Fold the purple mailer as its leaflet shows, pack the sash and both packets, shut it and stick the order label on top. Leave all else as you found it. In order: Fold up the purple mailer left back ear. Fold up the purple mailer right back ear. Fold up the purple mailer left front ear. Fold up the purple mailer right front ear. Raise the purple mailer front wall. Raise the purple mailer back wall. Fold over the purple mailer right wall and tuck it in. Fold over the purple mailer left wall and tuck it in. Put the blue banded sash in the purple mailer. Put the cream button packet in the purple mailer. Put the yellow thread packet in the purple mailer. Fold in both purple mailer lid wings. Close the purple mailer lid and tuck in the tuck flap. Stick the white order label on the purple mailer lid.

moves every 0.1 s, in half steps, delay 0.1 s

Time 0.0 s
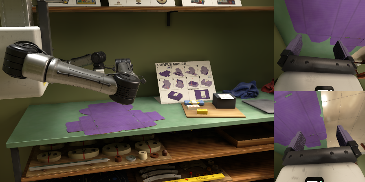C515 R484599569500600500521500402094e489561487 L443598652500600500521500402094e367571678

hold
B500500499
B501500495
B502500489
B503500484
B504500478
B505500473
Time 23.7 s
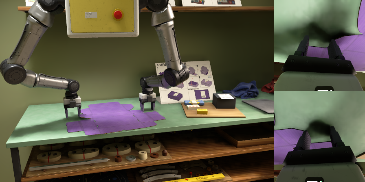C515 R517637647500600500595500532059e551566577 L408631609499600500595501532058e355555555

R496502498 L554452518e518512521
L573462525e541526526
L587482528e560538530
L588506529e574540533
L577524527e574534531
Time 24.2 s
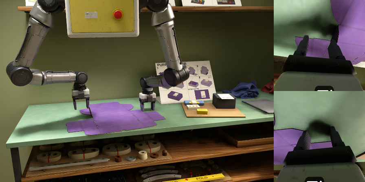C515 R517637647500600500595500532060e551566577 L425621615500600500595500532060e366562563

L563546521e568526525
L547560515e555520519
L526560507
L508550502
R491502497 L499528498
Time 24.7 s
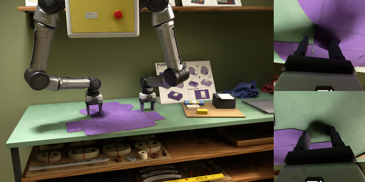C515 R517637647500600500595500532059e551566577 L438634620500600500595500532060e378566567

R497500499 L497504499
hold
hold
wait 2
R503502501 L500506500
L499510498
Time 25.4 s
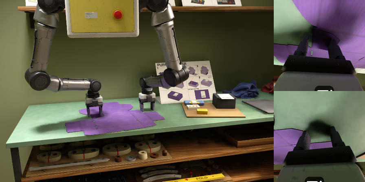C515 R516637647500600500595500532060e551566577 L437635619500600500595500532060e378566567

L499512498
L499516498
hold
hold
R498502497 L499512498
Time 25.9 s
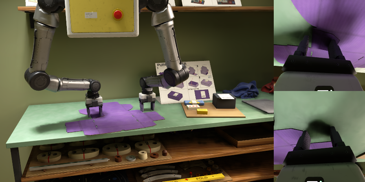C515 R517637647500600500595500532060e551566577 L437635620502600501595498532059e378566567

R493500497
R492494495
R493486497
R492478495
R490474495
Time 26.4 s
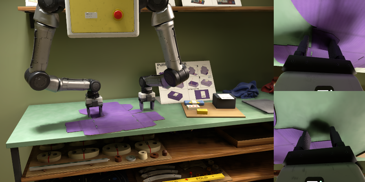C515 R516635647501600500595499532059e551566576 L437635620502600501595498532059e378566567

R484468494
R478460492
R464456488
R449454483
R429464474
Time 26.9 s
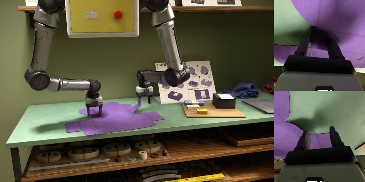C515 R512625645501600500595499532058e552566575 L437635620502600501595498532058e378566567

R412482471
R408508468
R421524473
R437548476
R453562483
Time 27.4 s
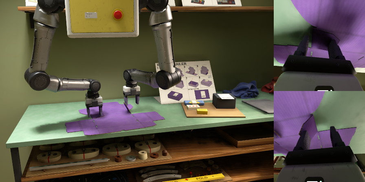C515 R490625638500600500595500532060e541569573 L437635620502600501595498532060e378566567

R475554490 L499508498
R491538497 L499506498
R500518500
hold
hold
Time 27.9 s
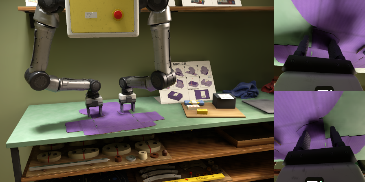C515 R485635636500600500595500532060e534570573 L437635620501600500595499532060e378566567

R520468494 L489468483
R539432487 L478434466
R555428472 L473430443
R566448458 L470446427
R576468444 L470466412
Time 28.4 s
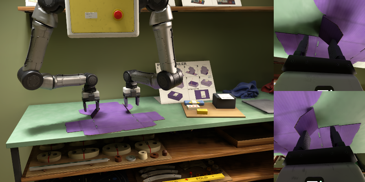C515 R496622631500600500595500532060e545569566 L432622609500600500595500532060e369563558

R580484437 L472484404e452472440
R579496435 L477496401
R577502434 L477502401
R576508433 L481508400
R573514429 L483514399
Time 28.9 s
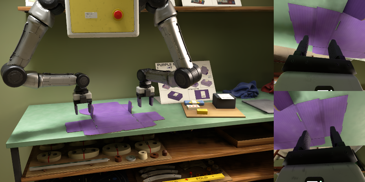C515 R517620614500600500595500532060e564561549 L426620583500600500595500532060e359555541

R572518430 L484518401e477470446
R569520430 L485520403e480470451
R569520430 L485522403e485470450
R565518435 L488520408e490472454
R542512459 L493512441
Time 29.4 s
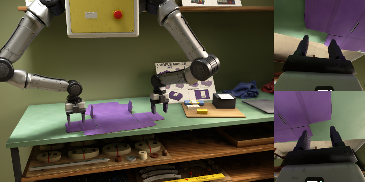C515 R534625598500600500595500532060e577550537 L423625559500600500595500532060e354549530

hold
L498500504
hold
hold
hold
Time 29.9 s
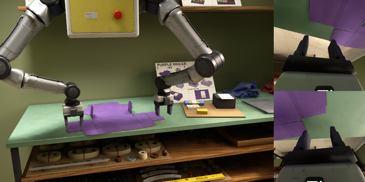C515 R537626594500600500595500532060e580546533 L422626554500600500595500532060e353546526

hold
hold
hold
R494532494 L500532500
R489562490 L500560500
R489560490 L500558500
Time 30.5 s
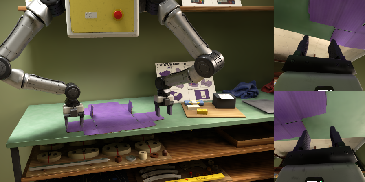C515 R537628594500600500595500532060e579547533 L423628554500600500595500532060e354547526

R493536497 L503536501
R496516500 L512518504
R494506499 L518504505
L515492505
L509486503
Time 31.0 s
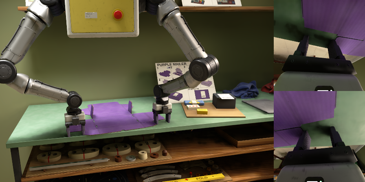C515 R535637593500600500595500532059e575550534 L424637555500600500595500532059e359551527

R496502498500500500500 L511478502
L514472503
L518464505e497498502
L524460508
L539454513
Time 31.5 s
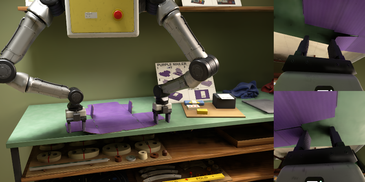C515 R535637593500600500595500533059e575550534 L426630555499600500595501532058e358550526

L557454518
L574464524
L587482528
L587504528e578546519
R496502498 L578524526
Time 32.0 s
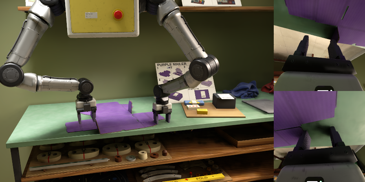C515 R535637593500600500595500533060e575551534 L440621560500600500595500532060e368555526

L563546521
L546560516
L523552509
L507536503
R491502497 L500524500
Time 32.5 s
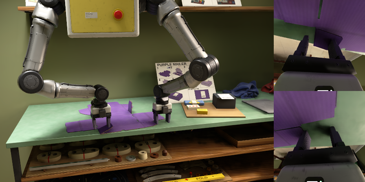C515 R535637593500600500595500532059e575550534 L455633565500600500595500532060e385564532

R487500494 L497516499
R485494495 L497512499
R484486494
R484478494
R481474493
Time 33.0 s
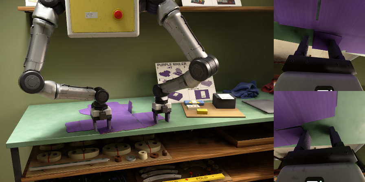C515 R534636593501600501595498532057e574550533 L455635565501600500595499532059e384564532

R478468492
R472462490
R457456485
R442456480
R422466474
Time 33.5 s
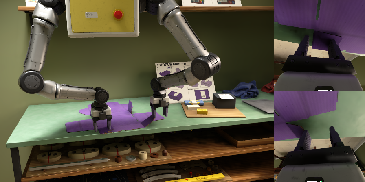C515 R530624591502600500595498533056e575549530 L455635565502600500595498532058e384563531

R410484470
R410508470
R422524474
R435546480
R453560485
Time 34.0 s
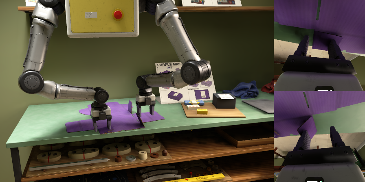C515 R510624584500600500595500532060e563554526 L455635565502600501595498532060e384564531

R476554492 L497508499
R490538495 L497506499
R499518498
hold
L497506499
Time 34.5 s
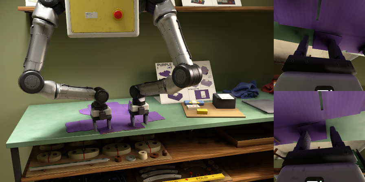C515 R503635582500600500595500532060e555558527 L455635565501600500595499532060e384564532

hold
R503500501501498497534 L497498499499502503500
R505468508501488497500 L491466504499516503500e481500512
R511432517502478499500 L485428507499530503500e466498522
R513418520500472500500 L495422518499538503500
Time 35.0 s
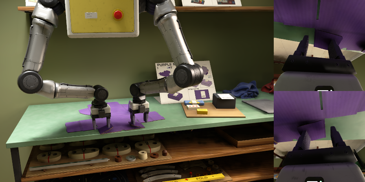C515 R504628584500600501592500540071e559557528 L453627566500600500598500522060e381564534

R514428515500470500500 L511438524498538501500
R513448509500468500500 L526458533500538500500
R511468502499468498500 L535474539500538500500
R509478499499468498500 L537486543500538500500
R509482499500468500500 L537494543500538500500
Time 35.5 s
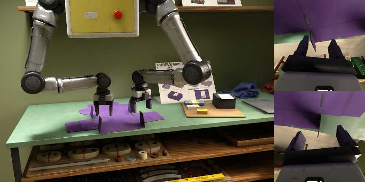C515 R507615585500600500578499562094e567555532 L459617574500600500600500490060e382566543

R508486497500468500500 L532502539500538500500
R506490498500468500500 L527512538500538500500
R502496499498468501500 L519522538498538501500e514506562
R502500499498468501500 L517530537500538500500
R502504499500468500500 L514534536500538500500
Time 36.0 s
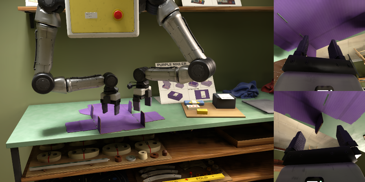C515 R508613585500600500557500582094e574553538 L466620584500600500590500456060e388569558

R501504497500468500500 L512536533500538500500
R500504500500468500500 L510538534500538500500
R500504500500468500500 L510538534500538500500
R500506500500468500500 L512538533499538498500
R501506497500468500500 L512536530499536498500
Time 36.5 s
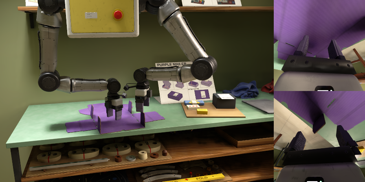C515 R508614585500600500527500596094e578552545 L469631594500600500566500425060e392569574

R501504497500468500500 L508532523500526500500
R500504500500468500500 L504526514500514500500
R499506498498468501500 L502522503
R499506498498470501500 L498518501
R502502499500482500500 L498516501
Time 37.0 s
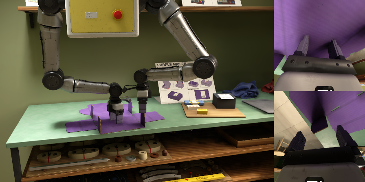C515 R508615584500600500500500600094e580551550 L471637598500600500556500417060e394569578

R503500501
hold
R503500501500500500500
R503504501500496500500
R503530501500484500500
R503560501500472500500
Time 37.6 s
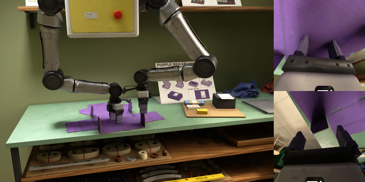C515 R508616584500600500494500600094e581551551 L471637598500600500556500417060e395569578

R502576503500464500500
R500568504500464500500
R499528513500478500500
R496488519
R493468523
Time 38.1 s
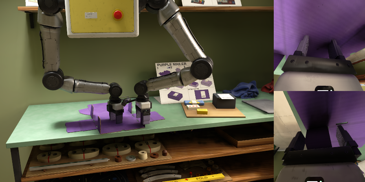C515 R508631586500600500468500595094e578554557 L471637598500600500556500417060e395569578

R493464523
R492466531
R490468540
R487472546
R501502497500500500500 L502500503
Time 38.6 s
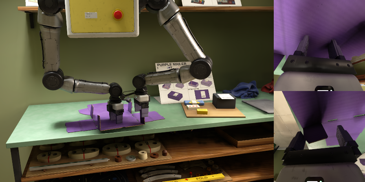C515 R506621593500600499467501595094e578554562 L471636598500600500556500417060e394569578

hold
hold
L499500498
hold
L500500500500500500524
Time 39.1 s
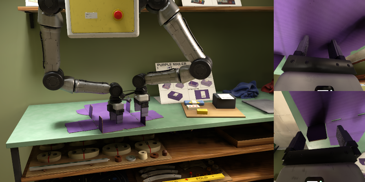C515 R506622591500600499467501594094e578554561 L471636598500600500556500417060e395569578

R506504494500498500500 L502496503500498500500
R512508490503494501500 L504490509500494500500
R515516490503492501500 L499490517
R513526494500490500500 L495496522
R504536500 L491502523
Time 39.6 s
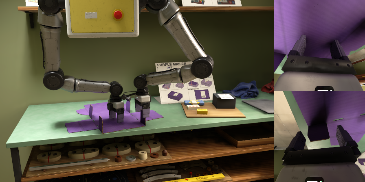C515 R508624590500600500464500593094e580553560 L471635600500600500558500419079e395569578

R499544506 L494506516
R499532503 L497508507
R500514500 L498510501
L500512500
L500514500
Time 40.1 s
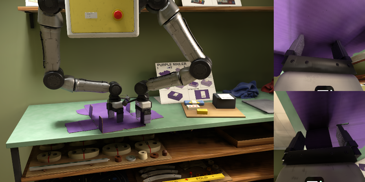C515 R509632590500600500461500592094e578554561 L470636603500600500558500419084e394568580

hold
L500514500
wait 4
R503498501
hold
hold
R499488510
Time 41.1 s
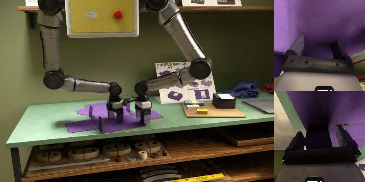C515 R508632590500600500461500592094e578554561 L470637603500600500558500419084e395568580

R496476517
R496474519
R496478512
R495480515
R495480518
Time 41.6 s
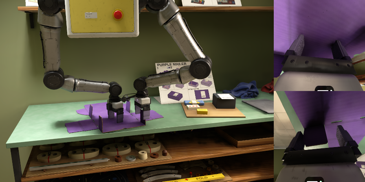C515 R507627593500600499461501592094e578554563 L470637603500600500558500419084e395568580

R494480520
R492482522
R495490518
L499514498500500500500
hold
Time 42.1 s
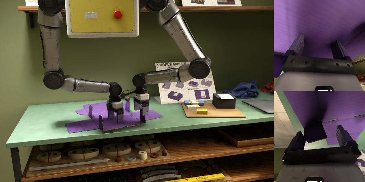C515 R506623596500600499461501592094e578554565 L470637604500600500558500419084e395568580

hold
R496492517503498501500
R493486526
R490484533
R489488531
R488490534 L501514497
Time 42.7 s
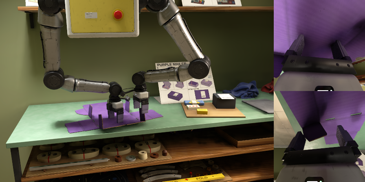C515 R505620599501600499460501592094e577555567 L470637604500600500558500419084e395568580

R486492537
R484494541
R482498542
R483504547
R481512548
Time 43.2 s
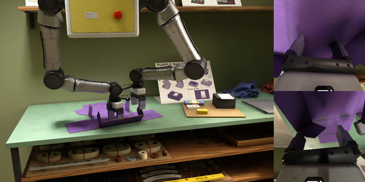C515 R502617607501600498460502592094e574556573 L470637604500600500558500419084e395568580

R482520550
R485524543
R492520524
R498512508
hold
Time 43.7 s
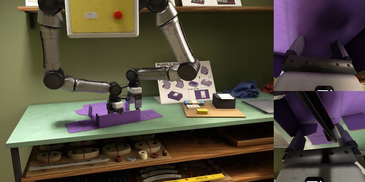C515 R497620618501600498461502592094e567559580 L470637604500600500558500419084e395568580

R503508498
L499506498500500500476
L500470500500502500500
L503426501500506500500
L506402491502512499500
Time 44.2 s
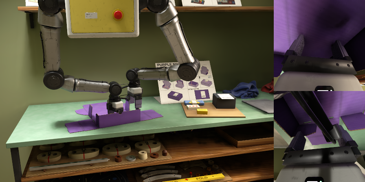C515 R497620619500600499461501592093e567559580 L470632604500600500558500418078e393568581

L514406474500518500500
L531438445498522501500e514500503
L542478425500520500500e528506489
L537530429500514500500
L526562448500508500500
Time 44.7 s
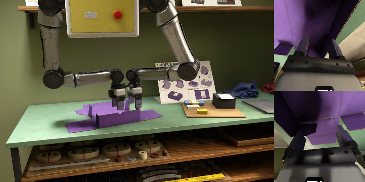C515 R497620619500600499461501592093e567559580 L475616594500600500545500411060e395568581

L512548474
L503518491
hold
hold
L500500500500500500460
